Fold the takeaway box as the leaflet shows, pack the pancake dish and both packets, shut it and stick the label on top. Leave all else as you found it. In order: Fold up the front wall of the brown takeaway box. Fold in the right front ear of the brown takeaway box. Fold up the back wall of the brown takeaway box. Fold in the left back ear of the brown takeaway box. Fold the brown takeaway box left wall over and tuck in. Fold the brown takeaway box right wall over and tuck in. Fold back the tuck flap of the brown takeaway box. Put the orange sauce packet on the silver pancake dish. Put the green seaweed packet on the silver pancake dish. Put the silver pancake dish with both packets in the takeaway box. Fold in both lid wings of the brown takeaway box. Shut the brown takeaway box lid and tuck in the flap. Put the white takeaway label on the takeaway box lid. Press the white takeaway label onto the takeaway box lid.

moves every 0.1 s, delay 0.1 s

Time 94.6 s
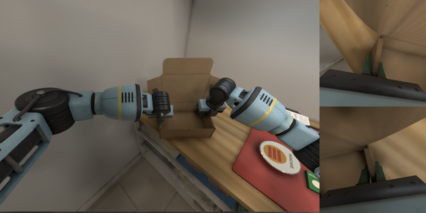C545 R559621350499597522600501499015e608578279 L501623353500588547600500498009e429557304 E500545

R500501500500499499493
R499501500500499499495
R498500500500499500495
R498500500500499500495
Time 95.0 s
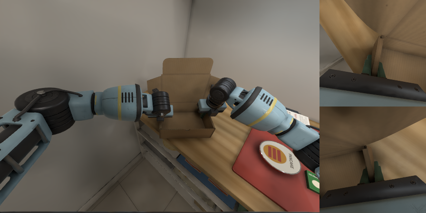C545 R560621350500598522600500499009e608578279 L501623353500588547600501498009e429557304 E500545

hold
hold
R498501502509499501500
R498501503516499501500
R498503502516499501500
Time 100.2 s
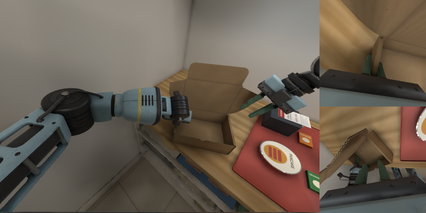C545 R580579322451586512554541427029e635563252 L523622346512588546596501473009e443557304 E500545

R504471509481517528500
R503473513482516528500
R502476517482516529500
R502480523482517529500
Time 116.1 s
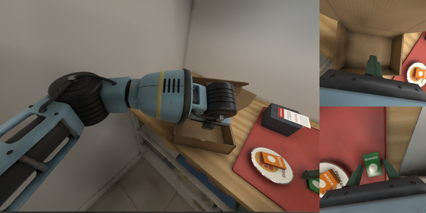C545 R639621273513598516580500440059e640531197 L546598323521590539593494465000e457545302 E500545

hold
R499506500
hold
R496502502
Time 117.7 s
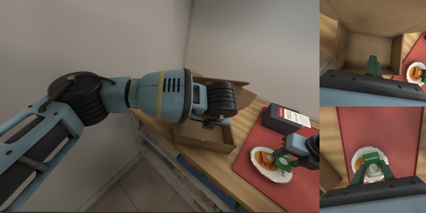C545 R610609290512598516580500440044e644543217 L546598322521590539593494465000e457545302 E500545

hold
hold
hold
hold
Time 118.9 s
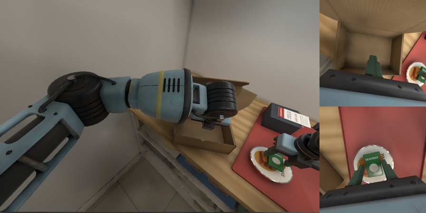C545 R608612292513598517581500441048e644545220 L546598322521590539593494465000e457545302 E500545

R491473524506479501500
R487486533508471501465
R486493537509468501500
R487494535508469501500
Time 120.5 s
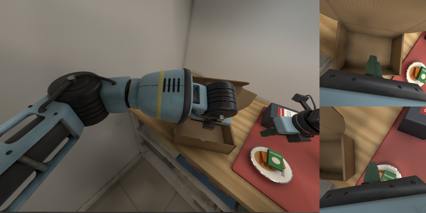C545 R601601310495594534600507495000e643548226 L546598322521590539593494465000e457545302 E500545

B499498498
B494493491
B488485480
B483477471
B479472465
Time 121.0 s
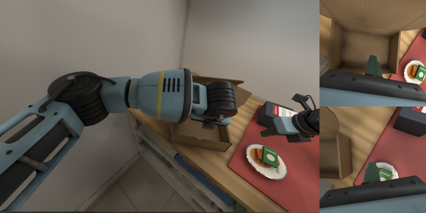C545 R602601310495594534600506495000e644548225 L546598322521590539593493465000e458545301 E500545

B476470462
R500500500 B476470461
B478473464
B482477470
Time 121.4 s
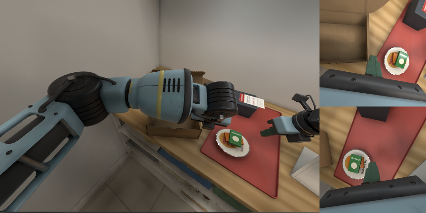C545 R601601310495594534600507495000e643548226 L546598322521590539593494465000e456545302 E500545

B487483479
B493491488
hold
hold
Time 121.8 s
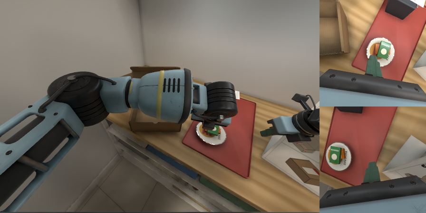C545 R601601311495594535600507496000e643548226 L546598323520590539593494465000e456545302 E500545

hold
hold
hold
hold
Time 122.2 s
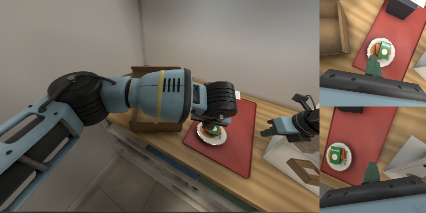C545 R602601310495594534600507495000e643548225 L546598322521590539593494465000e457545302 E500545

hold
hold
hold
R484502513 L493504505497491500500
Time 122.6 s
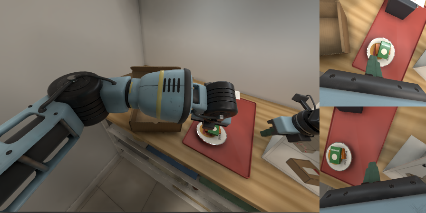C545 R602601310495594534600507495000e643548226 L546598322521590539593494465000e457545302 E500545

R468504527 L485510510494482501500
R461511532 L483523512493480501500
R465518529 L486533510494483501500
R475525519 L492535505496489501500
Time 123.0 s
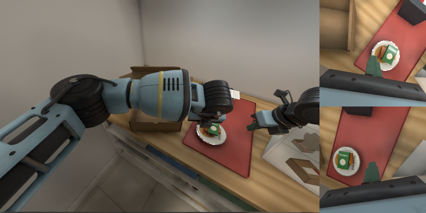C545 R591603320495594534600507495000e640556240 L541603326512592536599493485000e457548302 E500545

R486526510 L497529501
R495517504 L499517500500499500500
R499506501
hold
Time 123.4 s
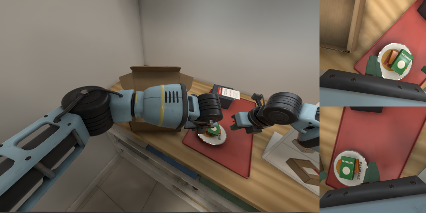C545 R584613326495594534600507495000e636563249 L539615327508594534600493495000e457554301 E500545

hold
R498510500 L500509500
R496519499 L500518501
R496520499 L500519501
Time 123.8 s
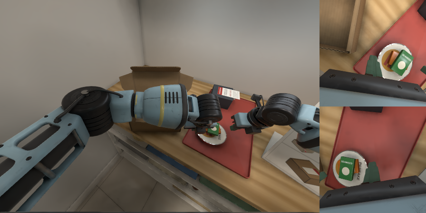C545 R584614326495594534600507495000e636564249 L539616328508594534600493495000e458555301 E500545

R498515500 L501513501
R499508500 L501508500
hold
hold
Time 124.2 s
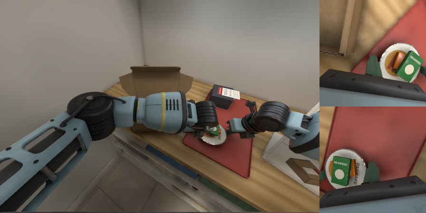C545 R583621326495594534600507495000e635566249 L539622328508594534600493495000e458558300 E500545

hold
R498500500 L502499500
R494500500 L506500500
R491500500 L509500499
R490500500 L510500499
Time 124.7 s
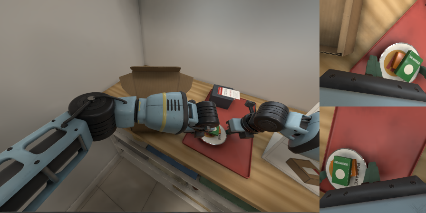C545 R581621326495594534600507495000e635567250 L540622328508594534600493495000e459558300 E500545

R491500500 L508500500
R491500500 L508500499
R494500500 L506500499
L504500499
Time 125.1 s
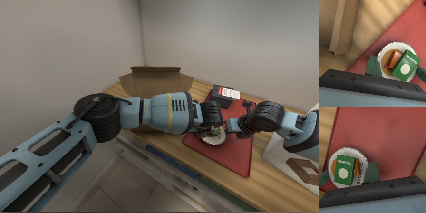C545 R580621326497594534600505494000e634568251 L542622328507594534600494496000e462558299 E500545

R496496500 L503496499
R496490500 L504489499
R496484501 L504483498
R496481500 L504481497
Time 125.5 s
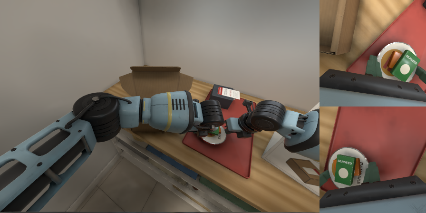C545 R579619325497594534600506495000e634567251 L542620328507594534600494496000e462557299 E500545

R495485500 L504485498
R495493500 L504492499
hold
R496499500
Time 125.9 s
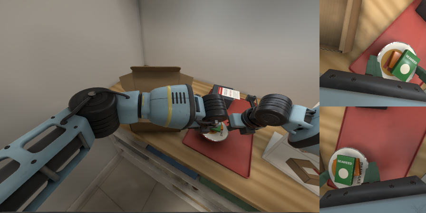C545 R579614326497594534600506495000e634566252 L542615328507594534600494496000e462554300 E500545

hold
R494489500 L503489498
R492473501 L500473499
R487462503 L495461501
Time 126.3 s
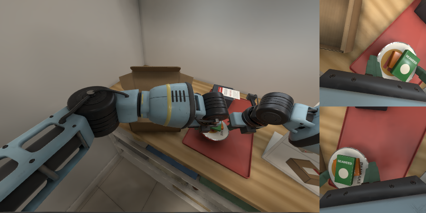C545 R579611326496594534600506495000e634565252 L542612328507594534600494496000e461553300 E500545

R481461504 L490460503
R473469507 L482468505
R465480510 L473480508
R458490512 L466490510
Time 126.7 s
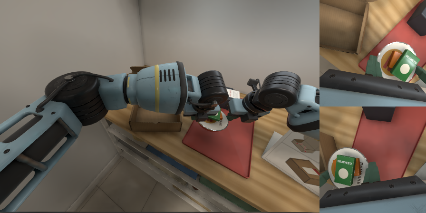C545 R571597328496594534600506495000e631563259 L534598330507594534600494496000e455545302 E500545

R455496512501499501500e473504533 L464495511
R455498512 L463498511
R455499512 L463500510500500499500
R455500512 L463501510
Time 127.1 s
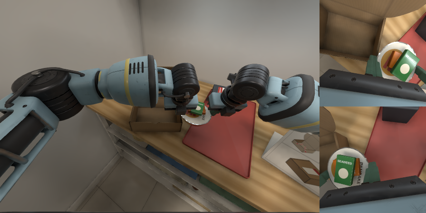C545 R555595334496594534600506495000e620565273 L518596336507594534600494496000e439544305 E500545

R455500512 L463500511
R455499512501498502500 L464500511
R455500512 L464500511
R455500512e464498521 L464500511
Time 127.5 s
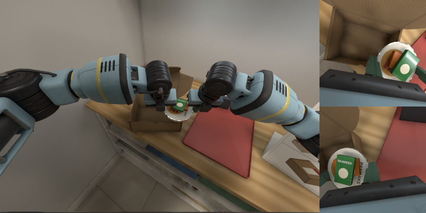C545 R538596340496594534600506496000e606567285 L501597342506594534600494497000e423544304 E500545

R456499512500499501500 L464500510500500499500
R456499512 L464500510
R457500511 L465500511
R465499508 L474499508
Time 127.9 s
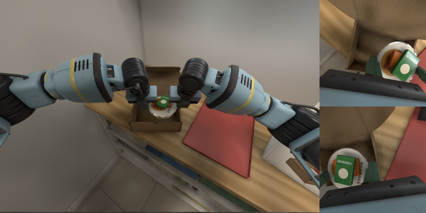C545 R521596346496594534600506496000e591566293 L484597347506594534600494497000e409545301 E500545

R481499504 L489499503
R493499501
hold
hold
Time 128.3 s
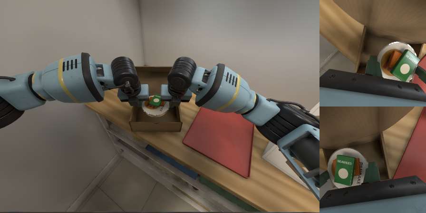C545 R515597348496594534600506496000e583566296 L478598349506594534600494497000e403545299 E500545

hold
hold
hold
hold
R496512508 L505512508
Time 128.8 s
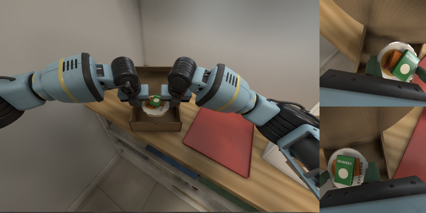C545 R515597348496594534600506496000e583566296 L478598349506594534600495497000e403545299 E500545

R495525516 L505525516
R495536513 L505536513
R495537507e499515496 L505537506
R495535501 L505535500
